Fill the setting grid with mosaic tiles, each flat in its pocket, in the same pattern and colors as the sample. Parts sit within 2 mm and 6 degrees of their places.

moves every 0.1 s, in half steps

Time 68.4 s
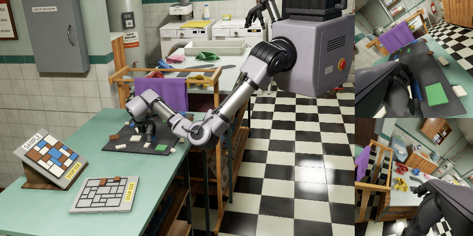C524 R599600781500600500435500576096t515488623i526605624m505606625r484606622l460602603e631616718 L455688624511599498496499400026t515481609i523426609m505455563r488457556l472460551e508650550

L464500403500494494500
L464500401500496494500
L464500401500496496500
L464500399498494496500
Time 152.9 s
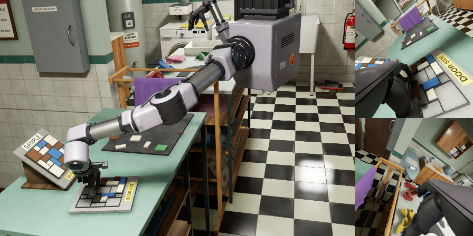C524 R522600796500600500421500561096t515488623i526605624m505606625r484606622l460602603e566616742 L411690532501600500509499400025t515480608i523425610m505455563r488457556l472460551e482608516

L500534496
L498518498
hold
hold
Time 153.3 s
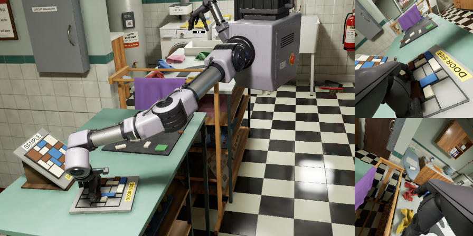C524 R522600796500600500421500561096t515488623i526605624m505606625r484606622l460602603e565616742 L410694532501600500509499400025t515480608i523425610m505455563r488457556l472460551e482615519

L500500500
hold
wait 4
L500500500505500512500
L502502500509500526500
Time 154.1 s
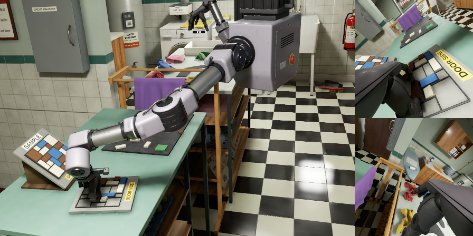C524 R522600797500600500421500561096t515488623i526605624m505606625r484606622l460602603e565616742 L410694532498600501509501400025t515480608i523425610m505455563r488457556l472460551e482613517

L504502500509502532500
L502502502509502530500
L500506500505500518500
L500508500502500506500
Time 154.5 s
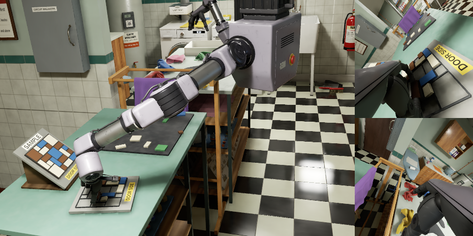C524 R522600796500600500421500561096t515488623i526605624m505606625r484606622l460602603e565616742 L410695531479598506508508401025t515480608i523425610m505455563r488457556l472460551e482602514

L502506504
L504504504
hold
L504502502
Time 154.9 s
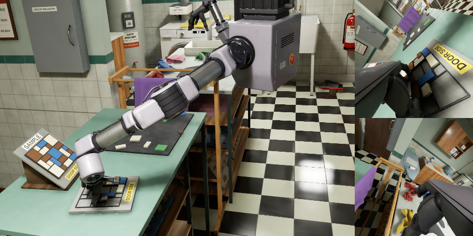C524 R522600796500600500421500561096t515488623i526605624m505606625r484606622l460602603e565616742 L410695532479597506508508401026t515481608i523426610m505455563r488457556l472460551e483602514

hold
hold
Lt500495499i500505498
L502500502500500502500t500498500i500502500
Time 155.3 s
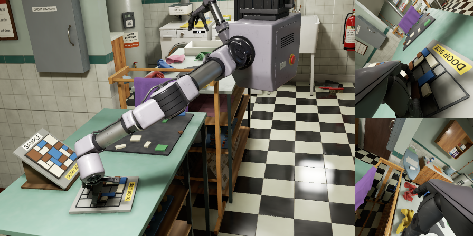C524 R522600796500600500421500561096t515488623i526605624m505606625r484606622l460602603e565616742 L410695532478597507508508401026t515481608i523426610m505455563r488457556l472460551e483602514

Lt500501500i500499500
hold
L500490502t500501500i500498500
L500480502500500498500t500501500i500498500
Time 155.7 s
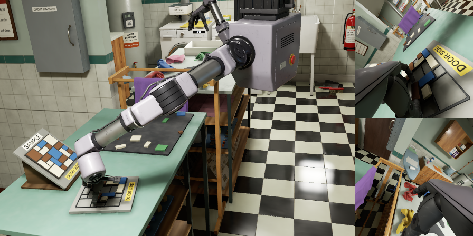C524 R522600796500600500421500561096t515488623i526605624m505606625r484606622l460602603e565616742 L411694532478597507508509401028t514483609i524425610m505455563r488457556l472460551e482599515

L498480500t501502500
L500488500m500501503r500501502l500501502
L502494500m500500506r500501505l500501504
Lm500500506r500501506l500501505
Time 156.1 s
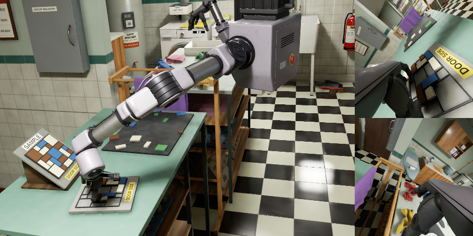C524 R522600796500600500421500561096t515488623i526605624m505606625r484606622l460602603e565616742 L411691532478597506508508401030t515484609i524424610m505456567r488458559l473461553e479594516

Lm500500506r500501505l500501505
L500500500m500501505r500501505l500501504
L500500500500500498500t500499500i500502500m500501505r500501505l500501504
L504500504502498494500t500495500i499505500
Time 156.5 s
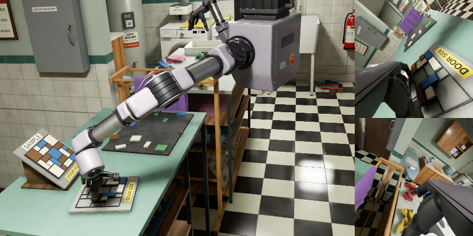C524 R522600796500600500421500561096t515488623i526605624m505606625r484606622l460602603e565616742 L411691532480598507508508401029t515484609i524424610m505457574r489460565l473462559e479594516

L510500506501494486500
L516498507501492480500t500496500i499505500
L520498509501490476500t500496500i499505500
L520498509501490474500i499505500
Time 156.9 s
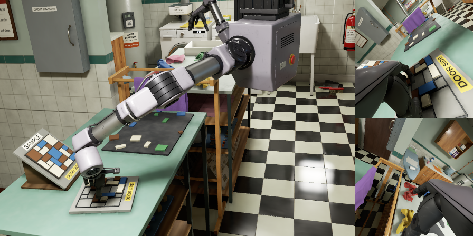C524 R522600796500600500421500561096t515488623i526605624m505606625r484606622l460602603e565616742 L415691534494600507516507402020t515479609i523431610m505457574r489460566l473462560e479594516

L520498509499488472500t500497500i499505500
L520498509497488474500t500497500i499505500
L520498507497488474500t500497500i500505500
L522500505497488472500t500497500i500505500
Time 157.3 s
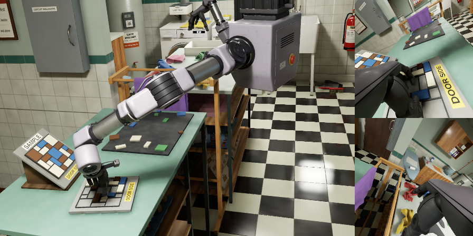C524 R522600796500600500421500561096t515488623i526605624m505606625r484606622l460602603e565616742 L420691535514599505526502403013t516475609i522437610m505457574r489460566l473462560e479595516

L522500505495486472500t500497500i500505500
L520498503493486474500t500497500i500505500
L520498503493488474500t500496500i500505500
L522500503493486474500t500496500i500505500
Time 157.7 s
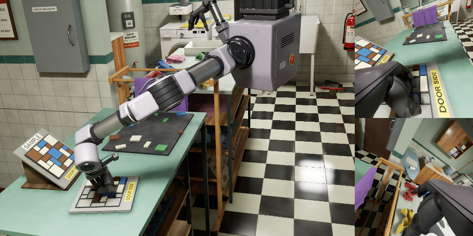C524 R522600796500600500421500561096t515488623i526605624m505606625r484606622l460602603e565616742 L426691536533594503534491406006t516471609i522443610m505457574r489460566l473462560e480597516

L522502503491486474500t500496500i500505500
L520500501489484476500t500496500i500505500
L520500501489484476500t500495500i500504500
L518500499487484477500t500495500
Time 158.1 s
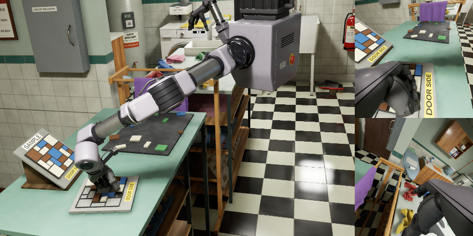C524 R522600796500600500421500561096t515488623i526605624m505606625r484606622l460602603e565616742 L430690536547588501541479411000t516466609i521449610m505457574r489460566l473462560e480598515

L518502499487484477500t500495500
L518502499487484479500t500495500
L518500499487484479500t500495500
L516500497485484481500t500495499
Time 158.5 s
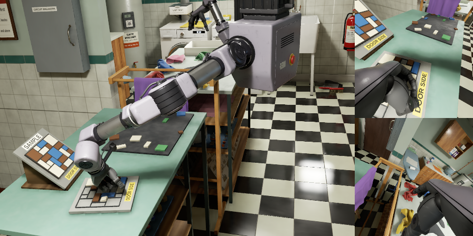C524 R522600796500600500421500561096t515488623i526605624m505606625r484606622l460602603e565616742 L435690536563578499547461421000t515460609i521449610m505457574r489460566l473462560e481600515

L516502499483484481500t500498498i500503498m500500499r500500499
L514502499481482481500t501498498i500504498m500500497r500500497l500500498
L512500499481482481500
L510500498481482483500m500500497r500500497l500500497
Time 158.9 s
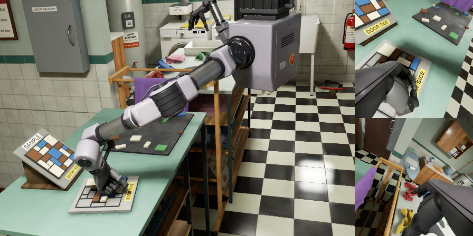C524 R522600796500600500421500561096t515488623i526605624m505606625r484606622l460602603e565616742 L438690536574567498550444434000t516460608i521450610m505457572r489460564l473462558e482602515

L510502498481482485500m500500497r500500497
L510502498481482485500m500500497r500499498l500499498
L510500498479482485500t500497499r500499498
L508500498479480487500l500499499
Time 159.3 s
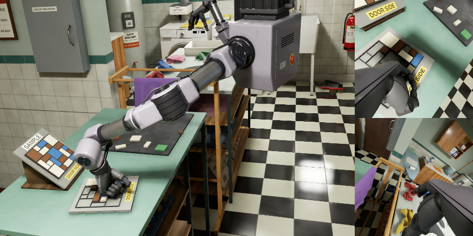C524 R522600796500600500421500561096t515488623i526605624m505606625r484606622l460602603e565616742 L441690535581558500551429451000t515460609i521450610m505457569r488459561l473461556e483604514

L506500498480480489500l500500499
L504502498478480489500t501498498i500502498
L502502498476480491500
L502502498478480491500
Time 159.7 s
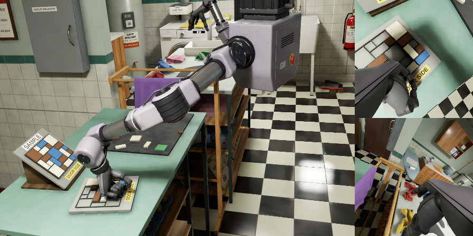C524 R522600796500600500421500561096t515488623i526605624m505606625r484606622l460602603e565616742 L442690535585552503551419472000t515460608i521450609m505457569r488459560l473462555e483606514

L500498498478480493500t500498499
L500500498476480495500
L498500496474480495500i500501499
L498502498476478495500
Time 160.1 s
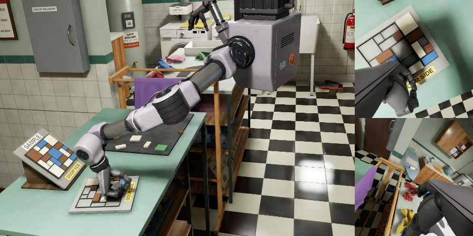C524 R522600796500600500421500561096t515488623i526605624m505606625r484606622l460602603e565616742 L441690534586550507550414495000t515461608i521451609m505457569r488459560l473462555e484607515

L498502498476478497500t501498499
L498502498476478499500
L496500498476478499500
L494500496476478501500
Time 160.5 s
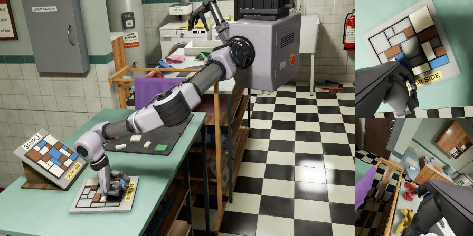C524 R522600796500600500421500561096t515488623i526605624m505606625r484606622l460602603e565616742 L440690534585551513548415519000t515460608i521450609m505457569r488459560l473462555e484609515

L492500496476478503500
L490498496474478503500
L490498496474476505500
L488500497476476507500
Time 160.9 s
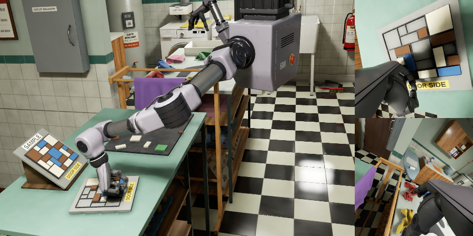C524 R522600797500600500421500561096t515488623i526605624m505606625r484606622l460602603e565616742 L438690533580557517546422543000t515461608i521450609m505457569r488459560l473462555e485610515

L488500495476478507500t500498499
L490500498476478507500
L488498497476476509500
L488500495476476511500
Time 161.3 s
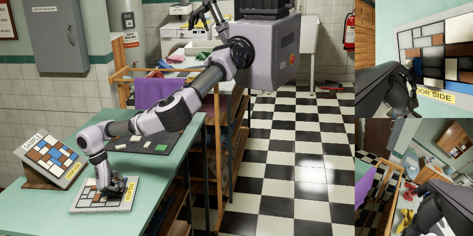C524 R522600796500600500421500561096t515488623i526605624m505606625r484606622l460602603e565616742 L435690533574564520542433561000t515460608i521450609m505457569r488459560l473462555e485614516

L488500495477476513500
L488500497479476513500
L488498497479474513500
L488500497479474515500
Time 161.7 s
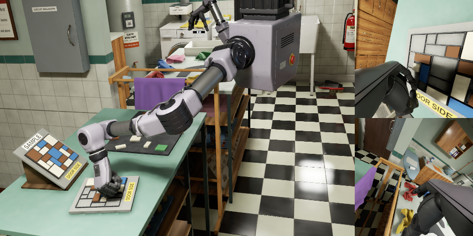C524 R522600796500600500421500561096t515488623i526605624m505606625r484606622l460602603e565616742 L432690532562575521533450580000t515460608i521450609m505457569r488459560l473462555e486616516

L488500495479476517500
L488500495479474517500
L490502494479474517500
L492502496481474519500
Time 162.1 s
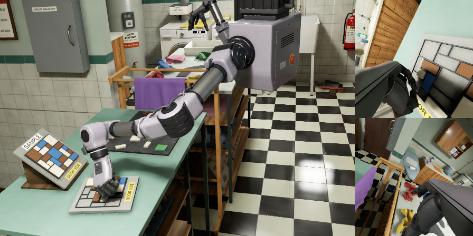C524 R522600797500600500421500561096t515488623i526605624m505606625r484606622l460602603e565616742 L429691531548586519521468592000t515460608i521450609m505457569r488459560l473462555e487619516

L490500494481474519500
L490500494481474519500
L494504496483476519500
L496502496489486513500
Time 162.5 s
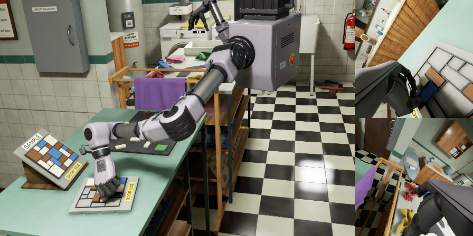C524 R522600796500600500421500561096t515488623i526605624m505606625r484606622l460602603e565616742 L426692529532594514507483598000t515460608i521450609m505457569r488459560l473462555e488622517

hold
hold
hold
L498500498494488508500i500502499
